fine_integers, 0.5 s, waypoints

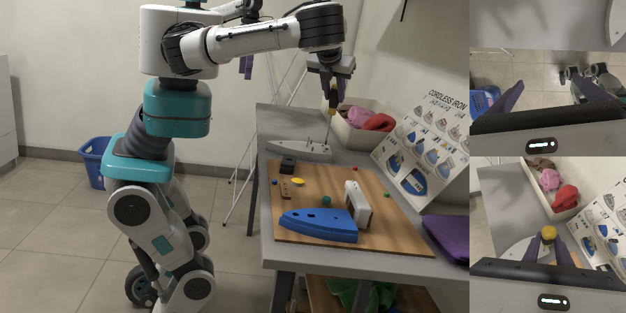R 525 -11 220, 44 51 -74, 75 -66 -1, 33. L 300 355 211, 0 0 -100, 0 -100 0, 128. Base. Camera 24 -1151 451, 16 92 -36, 99 -14 10
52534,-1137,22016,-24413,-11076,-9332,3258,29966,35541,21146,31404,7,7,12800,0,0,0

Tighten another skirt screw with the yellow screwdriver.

52490,-1231,21309,-23741,-11935,-9204,2260,29976,35553,21133,31415,3,1,12800,1,-2,1
